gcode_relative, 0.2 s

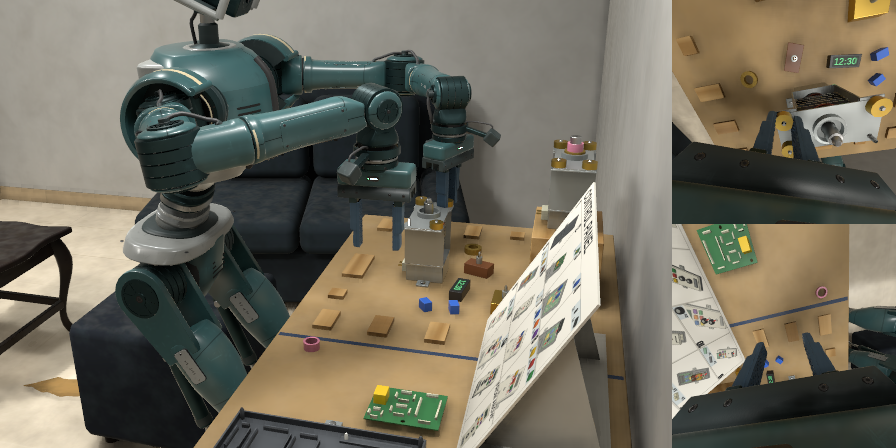R 433 -311 190, 0 0 -100, -100 2 0, 51. L 491 40 139, 0 0 -100, -41 -91 0, 22. Base. Camera 686 -1379 649, -27 89 -37, 96 28 -3

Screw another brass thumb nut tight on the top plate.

T2 G91 G1 X0.0 Y0.0 Z0.0 A0.0 B0.0 C-9.4 S0.0
